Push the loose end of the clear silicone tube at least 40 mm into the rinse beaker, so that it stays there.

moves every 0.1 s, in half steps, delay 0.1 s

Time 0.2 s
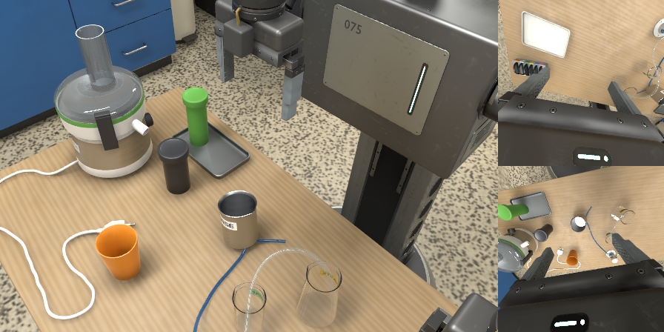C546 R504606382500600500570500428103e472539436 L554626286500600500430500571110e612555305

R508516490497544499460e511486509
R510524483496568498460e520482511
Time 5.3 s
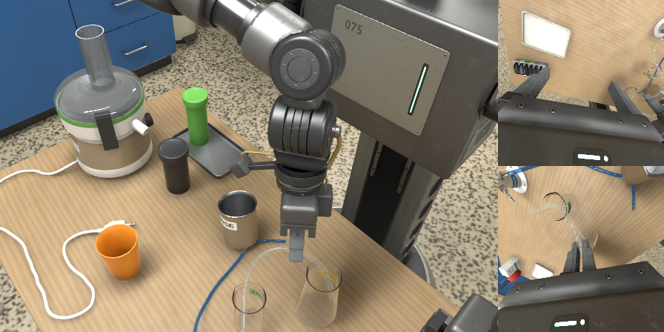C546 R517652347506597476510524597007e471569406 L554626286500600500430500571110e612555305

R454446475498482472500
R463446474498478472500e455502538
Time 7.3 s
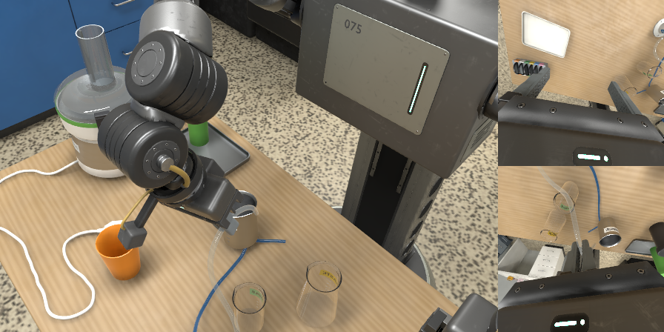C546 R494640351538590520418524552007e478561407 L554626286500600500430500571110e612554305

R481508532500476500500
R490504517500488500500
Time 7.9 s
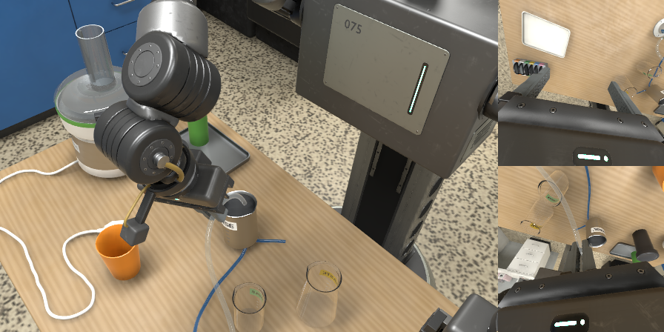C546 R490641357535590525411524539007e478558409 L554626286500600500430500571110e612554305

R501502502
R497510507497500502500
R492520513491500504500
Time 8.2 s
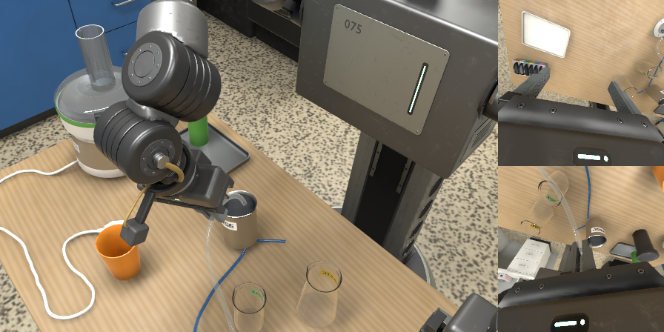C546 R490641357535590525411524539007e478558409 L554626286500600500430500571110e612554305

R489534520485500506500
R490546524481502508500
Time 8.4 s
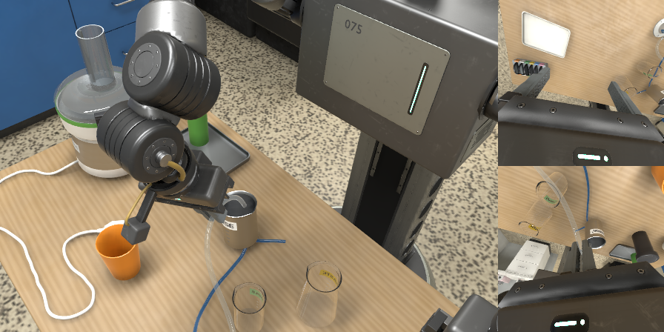C546 R489644358533592521411524538007e473558413 L554626286500600500430500571110e612554305

R494550523478502507500
R498546518478502507500
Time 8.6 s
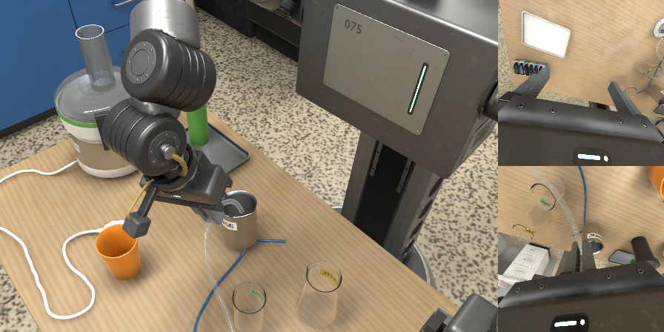C546 R488649361531594514410524537007e467559417 L554626286500600500430500571110e612554305

R502538513483500507500
R502530511487500506500
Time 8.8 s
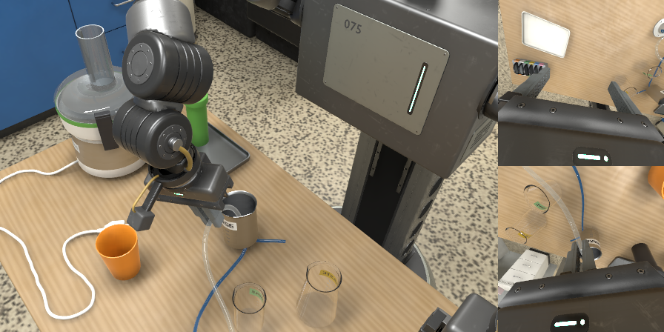C546 R488653362529595509410524536007e465560419 L554626286500600500430500571110e612554305

R503516505492500503500
hold
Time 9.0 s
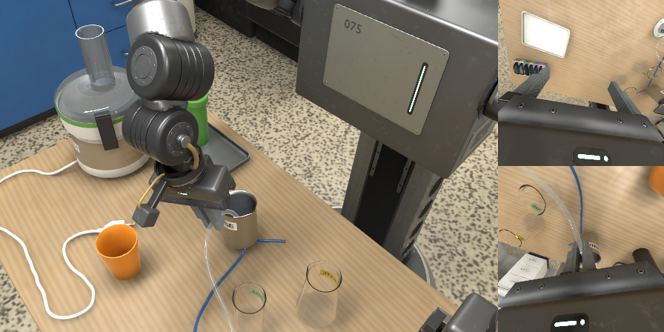C546 R489657364526596503409524535007e462561421 L554626286500600500430500571110e612554305

hold
hold
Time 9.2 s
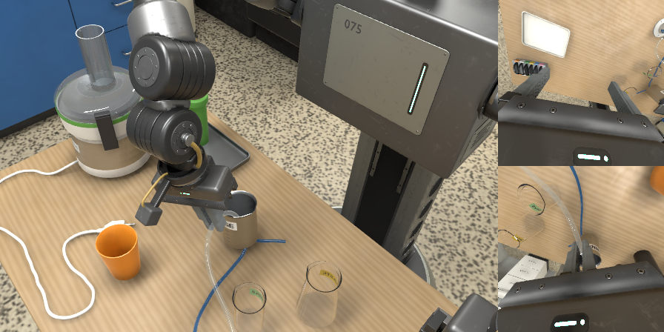C546 R489657364527596503409524534007e461561421 L554626286500600500430500571110e612554305

R498500501500500500524
hold
hold
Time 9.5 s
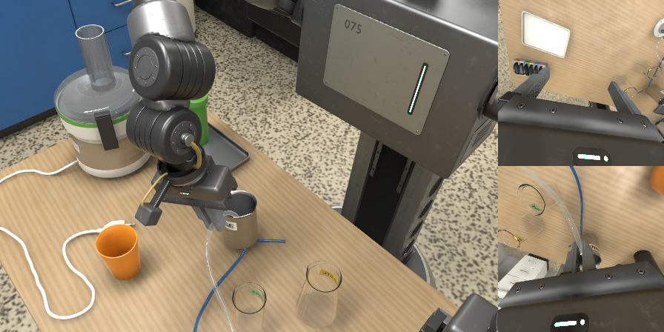C546 R489657364527596503409524534007e461561421 L554626286500600500430500571110e612554305

hold
hold
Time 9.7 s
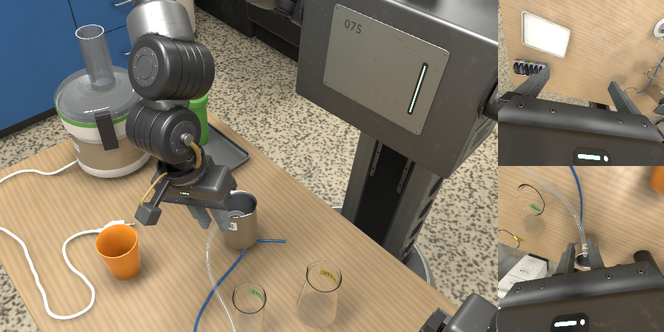C546 R489657364527596503409524534031e461561421 L554626286500600500430500571110e612554305

hold
R500494500
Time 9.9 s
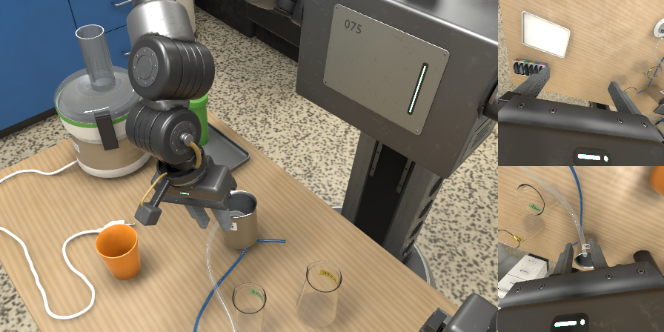C546 R489657364527596503409524534031e461561421 L554626286500600500430500571110e612554305

R497484499
R493466500
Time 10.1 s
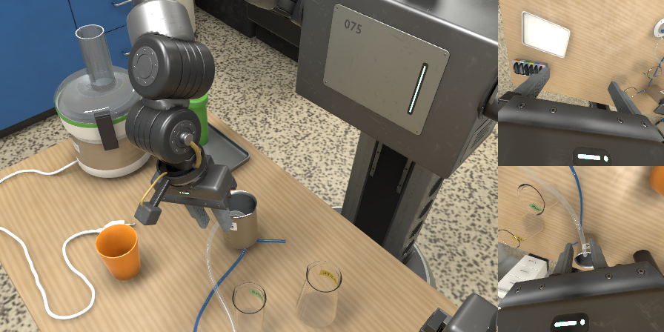C546 R489656364527596503409524534031e461561421 L554626286500600500430500571110e612554305

R489446502
R483428507e517454529
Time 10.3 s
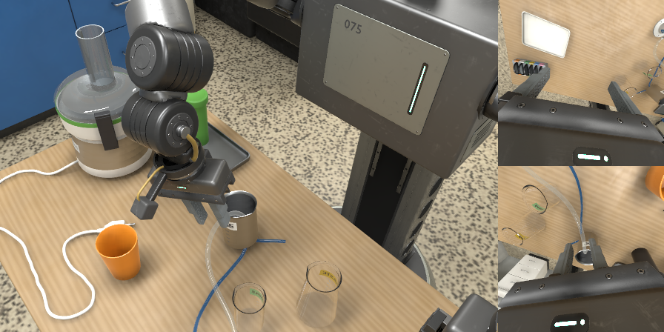C546 R488653364527596503409524535031e462559422 L554626286500600500430500571110e612554305

R475416517
R469418526
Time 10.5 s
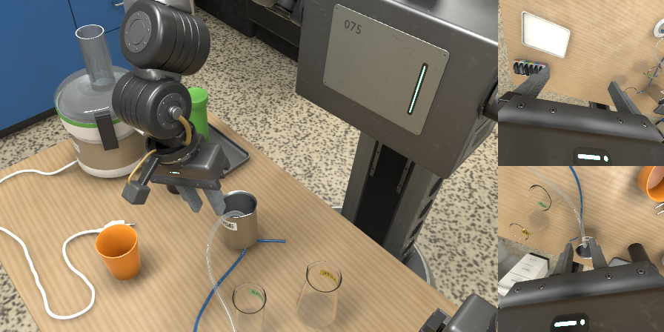C546 R486645365526596503409524535031e463555425 L554626286500600500430500571110e612555305

R469428529
R472446526
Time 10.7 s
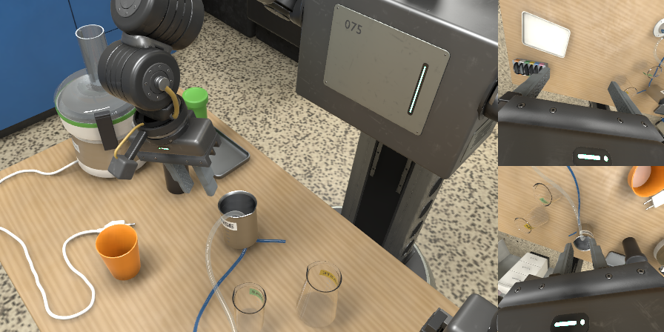C546 R482636367526596502409524534031e465550430 L554626286500600500430500571110e612555305

R482464520
R491480511
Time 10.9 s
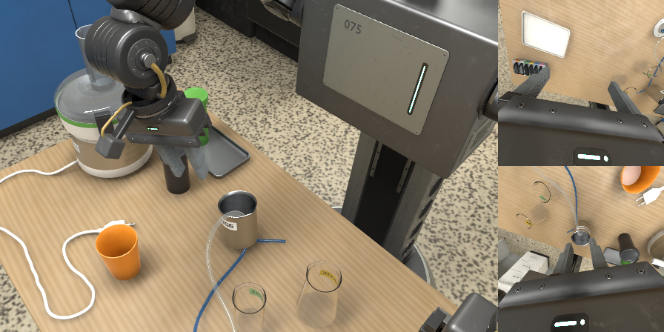C546 R480631370527596502409524534031e465546434 L554626286500600500430500571110e612555305

hold
hold
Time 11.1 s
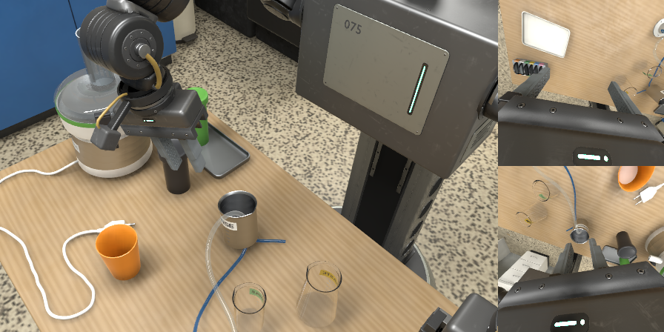C546 R479630371527596503409524534031e465545436 L554626286500600500430500571110e612555305

hold
R500500500500502500500
hold
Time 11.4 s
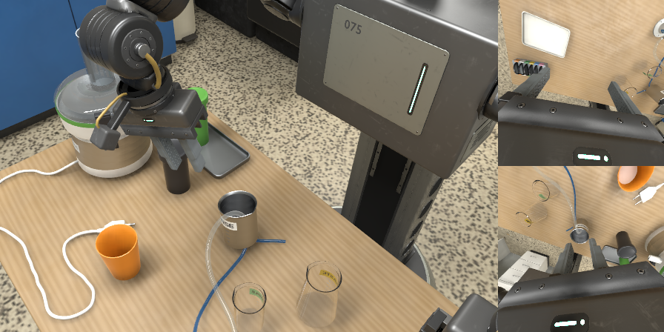C546 R479630371527596503409524534031e465545436 L554626286500600500430500571110e612555305

hold
hold
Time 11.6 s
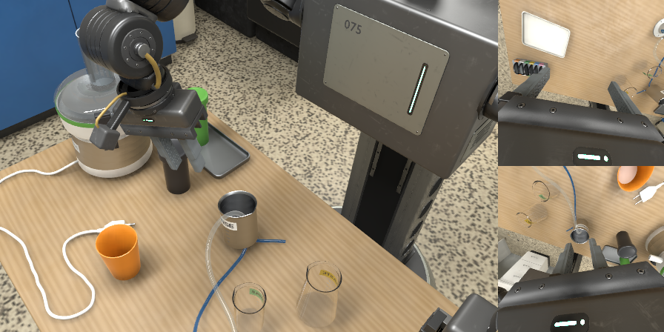C546 R479630371527596502410524535031e465545436 L554626286500600500430500571110e612555305

hold
hold
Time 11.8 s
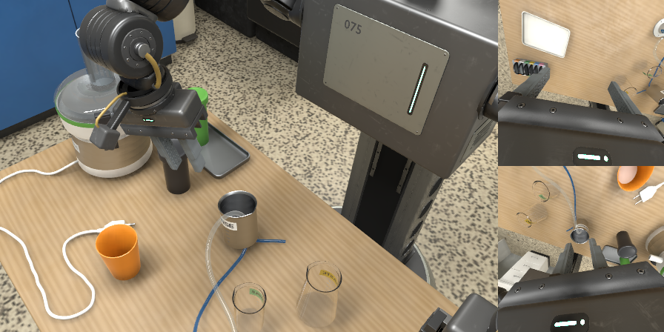C546 R479630371527596502410524535031e465545436 L554626286500600500430500571110e612555305

hold
hold
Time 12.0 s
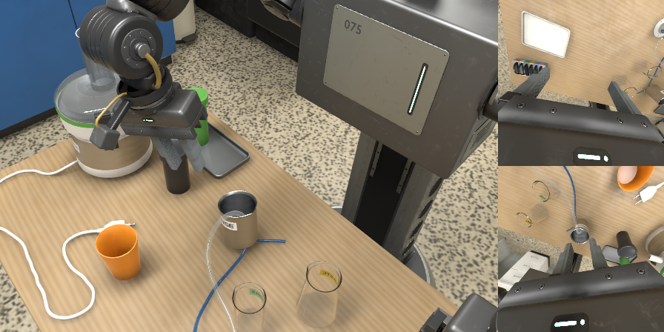C546 R479630371527596502410524535031e465545436 L554626286500600500430500571110e612555305

hold
hold
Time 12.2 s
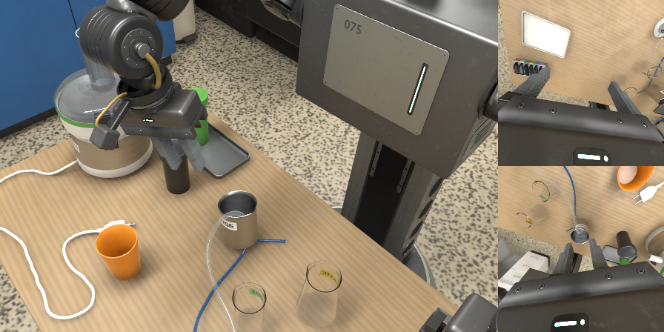C546 R479630371527596502410524535031e465545436 L554626286500600500430500571110e612555305

done
